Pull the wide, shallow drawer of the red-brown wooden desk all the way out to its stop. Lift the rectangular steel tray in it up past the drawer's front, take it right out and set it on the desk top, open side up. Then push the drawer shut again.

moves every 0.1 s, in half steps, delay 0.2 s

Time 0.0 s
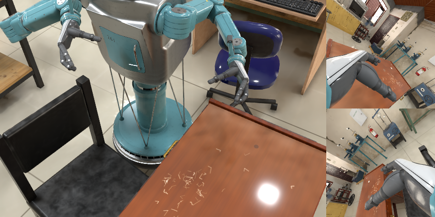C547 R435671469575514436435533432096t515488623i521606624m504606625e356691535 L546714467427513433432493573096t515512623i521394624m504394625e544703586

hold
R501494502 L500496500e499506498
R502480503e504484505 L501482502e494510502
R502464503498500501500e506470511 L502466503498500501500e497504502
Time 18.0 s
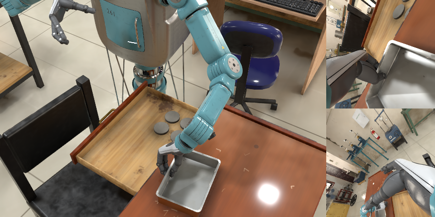C547 R435646469575514436435533432096t515488623i521606624m504606625e360668544 L499755412495591459582480446000t516459623i519446624m505449624e547703480

hold
L500500500501502502500t500483493i500511495m500506497
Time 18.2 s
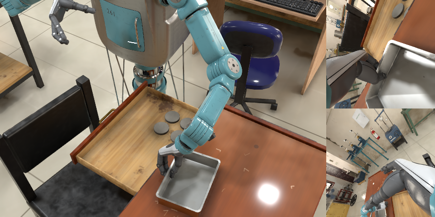C547 R435646469575514436435533432096t515488623i521606624m504606625e360668544 L499756412495591459582480446000t516459623i519446624m505449624e547703480

L500498500t501500500i500501500m500501500
L500498500500500500500t500501500i500499500m500499500
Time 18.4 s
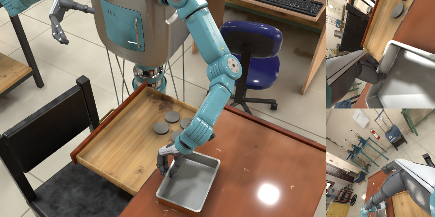C547 R435646469575514436435533432096t515488623i521606624m504606625e360668544 L499756412494591459582481445000t516459623i519446624m504449625e547703480

Lt500501500i500498500m500498500
L500498500t500501499m500498499
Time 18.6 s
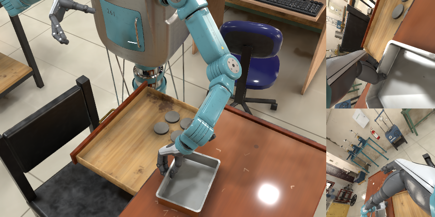C547 R435646469575514436435533432096t515488623i521606624m504606625e360668544 L499756412494591459582481445000t516461624i519444624m504447625e547703480

L500494500t500502500i500498500m500497500
L500482500t499509500i501491501m500489500
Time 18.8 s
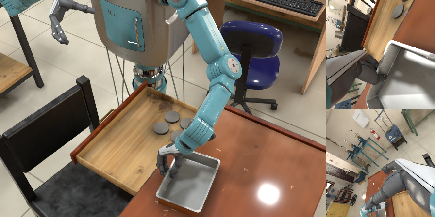C547 R435646469575514436435533432096t515488623i521606624m504606625e360668544 L499755412494591459582481445002t516462624i519444624m504447625e547703480

L498470501t499515500i501484501m500485500
L495454507t499518501i501480501m500481501
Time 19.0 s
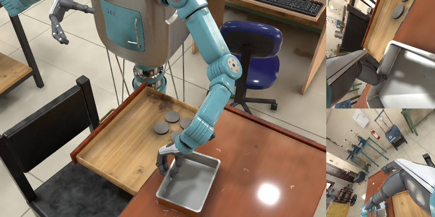C547 R435646469575514436435533432096t515488623i521606624m504606625e360668544 L499754412494591459581481445007t516464624i519441624m504443625e548703480

L490446516499500498500t500519501i501480501m500482501
L475458543499500496500t500519500i501481500m500481500
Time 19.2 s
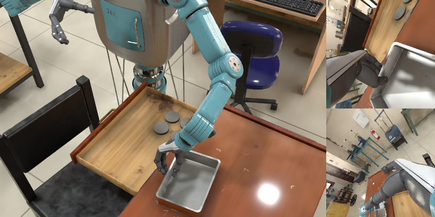C547 R435646469575514436435533432096t515488623i521606624m504606625e360668544 L498749413494591459582481445030t515475624i520429625m504431625e549701479

L458480569501498494500t500518500i501482500m500482500
L443496589501498494500t500518500i500482500m500482500
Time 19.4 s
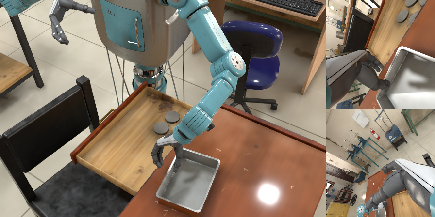C547 R435646469575514436435533431096t515488623i521606624m504606625e360668544 L495744419497591458581478446060t515490625i521413626m504417625e551700481

L435508602501500492500t500517500i500484499m500482500e502526529
L432514607501500492500t500514498m500486499
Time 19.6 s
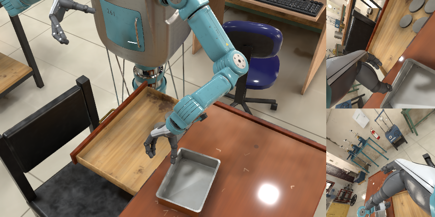C547 R435646469575514436435533431096t515488623i521606624m504606625e360668544 L490743426498591458581477447077t515498625i521404626m504408626e553702483

L432514607501498492500
L432514607501498492500m500496500
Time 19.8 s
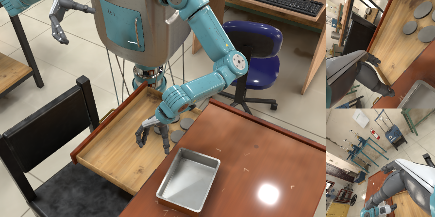C547 R435646469575514436435533431096t515488623i521606624m504606625e360667544 L481745441503591458580473447096t515509624i521396625m504396625e553705486

L433514606501500492500
L433514606501500492500e451544518
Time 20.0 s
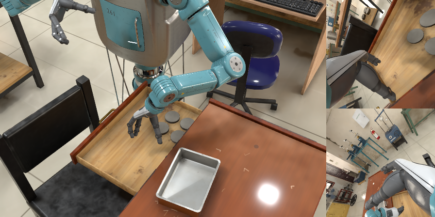C547 R435646469575514436435533432096t515488623i521606624m504606625e360667544 L474747452506591458580470447096t515512623i521396625m504394625e550709488

L432512607501498492500e439550520
L431512606501498492500e431548522
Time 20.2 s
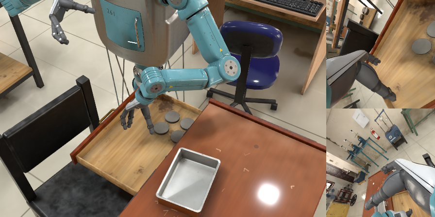C547 R435646469575514436435533432096t515488623i521606624m504606625e360667544 L467748464510590458579467448096t515512623i521396625m504393625e545713490

L431514603501500492500e425544524
L429516594499500493500e420540528
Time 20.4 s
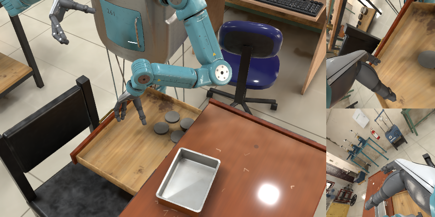C547 R435646469575514436435533432096t515488623i521606624m504606625e360668544 L461749473512590458578465448096t515512623i521396625m504393625e538718492

L429522584501500494500
L437532562499500496500
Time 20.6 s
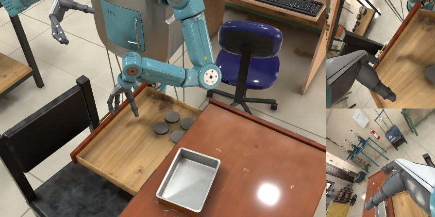C547 R435646469575514436435533432096t515488623i521606624m504606625e360667544 L454751483515589458577463448096t515512623i521396625m504393625e529723495

L453542540498500497500
L478548517499500498500
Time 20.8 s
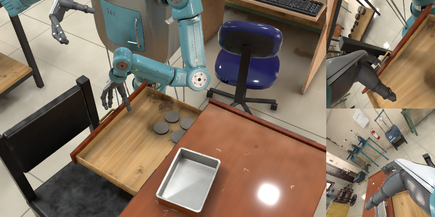C547 R435646469575514436435533432096t515488623i521606624m504606625e360667544 L447754490517589458577461449096t515512623i521396625m504393625e521726498

L500546500
L520534487500500500500
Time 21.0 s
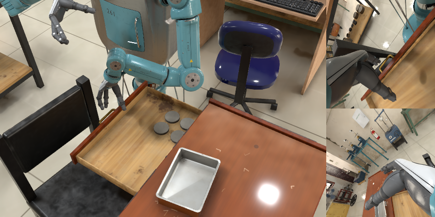C547 R435646469575514436435533432096t515488623i521606624m504606625e360667544 L444759493518588457576460449096t515512623i521396625m504393625e519727500

L534518478
L545506470500500497500
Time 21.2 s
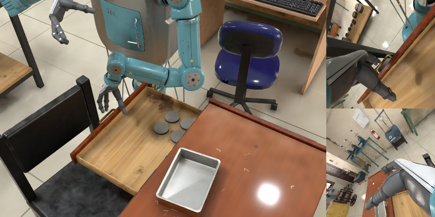C547 R435646469575514436435533432096t515488623i521606624m504606625e360667544 L446763491518588457576460449096t515512623i521396625m504393625e522727501

L556502461
L570502453501498494500
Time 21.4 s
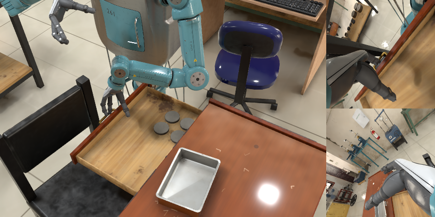C547 R435646469575514436435533431096t515488623i521606624m504606625e360667544 L450764488519588457576459449096t515512623i521394624m504393625e526725499

L579500445498498491500i501502501m500501500
L582498443498498491500e563468483
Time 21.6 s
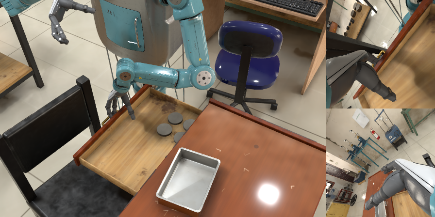C547 R435646469575514436435533431096t515488623i521606624m504606625e360668544 L457764484520588457576459449096t515512623i521393624m504393625e533723497

L584498441500498490500i501502501e563466486
L585498443500498490500m500501500
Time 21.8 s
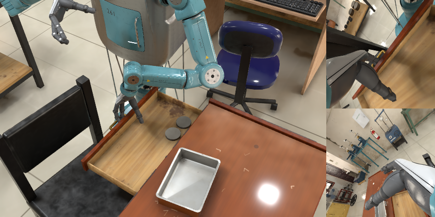C547 R435646469575514436435533431096t515488623i521606624m504606625e360668544 L468763476523587457575456450096t515512623i521392623m504393625e540719495

L585498443499496488500i500504501m500502500
L583500444499496488500
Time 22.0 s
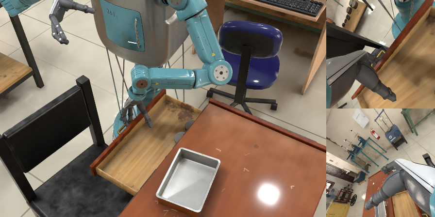C547 R435646469575514436435533431096t515488623i521606624m504606625e360668544 L477763470526587458574453451096t515512623i521392623m504393625e547715494

L582498443500498490500
L584498441498498491500
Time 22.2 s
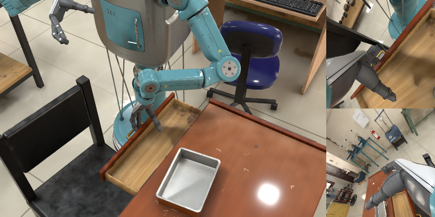C547 R435646469575514436435533431096t515488623i521606624m504606625e360668544 L484763466530586458573451452096t515512623i521393624m504393625e553710492

L585498443498498491500i501504502
L582498446500498490500m500502501
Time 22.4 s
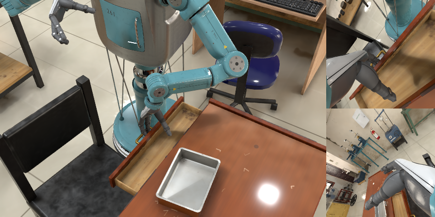C547 R435646469575514436435533431096t515488623i521606624m504606625e360668544 L493763460532585458572449452096t515512623i521393623m504393625e558704491

L574498449500498490500i501505502e530460496
L562498459e523470500
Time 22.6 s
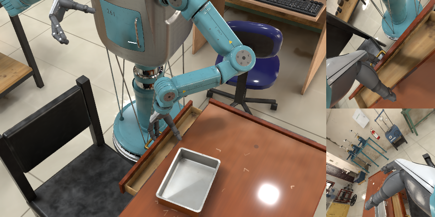C547 R435646469575514436435533431096t515488623i521606624m504606625e360668544 L502762454535584458570447453096t515512623i521393624m504393625e563699490

L548500467499498496500e519474498
L537500476i500503501e513478497
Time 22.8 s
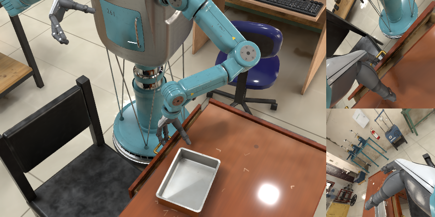C547 R435646469575514436435533431096t515488623i521606624m504606625e360668544 L509762449537583458569445453096t515512623i522395624m504394626e565695490

L528500480499500498500m500500499
L519500488
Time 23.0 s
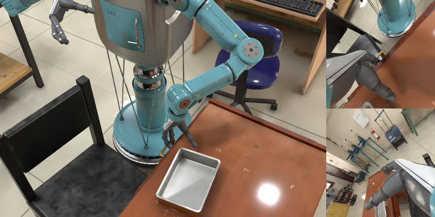C547 R435646469575514436435533431096t515488623i521606624m504606625e360668544 L513762446538582458569445454096t515512623i522395624m504394626e567693490

L512500493
Lm500499500
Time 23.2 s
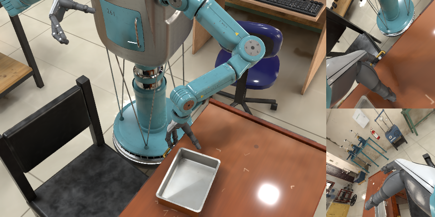C547 R435646469575514436435533431096t515488623i521606624m504606625e360667544 L515762445538583458569445454096t515512623i521394624m504394625e568691490

Li500504501m500500501
hold
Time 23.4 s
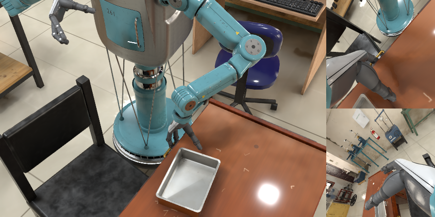C547 R435646469575514436435533431096t515488623i521606624m504606625e360668544 L515762445538583458569445454096t515512623i521393624m504393624e568691490

hold
Li500506502m500502501
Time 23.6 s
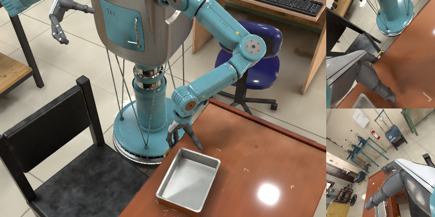C547 R435646469575514436435533431096t515488623i521606624m504606625e360668544 L515762445538583458569445454096t515512623i521393623m504392625e568691490

hold
Lm500503500
Li500507502m500503500
hold
L496498501i500507502m500503501
L488492507i500507502
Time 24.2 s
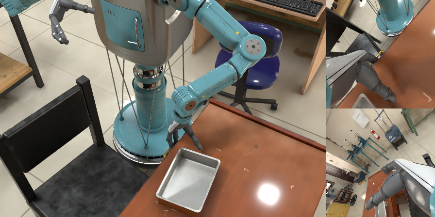C547 R435646469575514436435533432096t515488623i521606624m504606625e360667544 L515762445538583458569445454096t515512623i521393624m504393625e568691490

L467476516502500503500i500507502
L445458523506500508500i500506501m500499499
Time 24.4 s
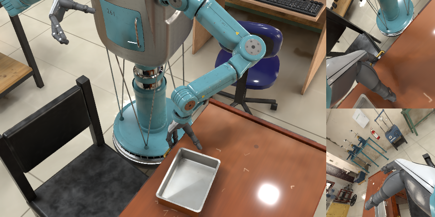C547 R435646469575514436435533432096t515488623i521606624m504606625e360667544 L514761446538582458569444454096t515512623i521397625m504395626e568691489

L431444526510500513500i500498499m500498499
L429436526511500517500i500494499
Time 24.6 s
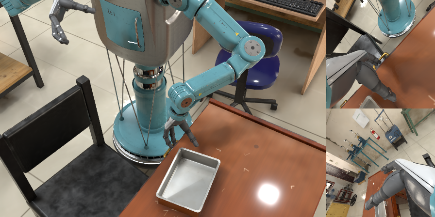C547 R435646469575514436435533432096t515488623i521606624m504606625e360667544 L506755449535585460571449452096t515512623i521402626m504395625e566692488

L439444520510500515500i500493499
L457460513509500511500
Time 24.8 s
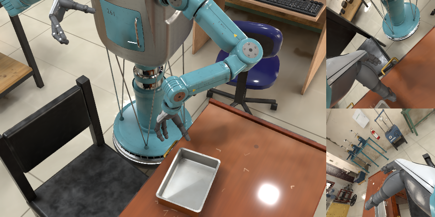C547 R435646469575514436435533432096t515488623i521606624m504606625e360667544 L499748451529588463574455450096t515512623i521396625m504394625e564694487

L477478506505500506500
L491492502
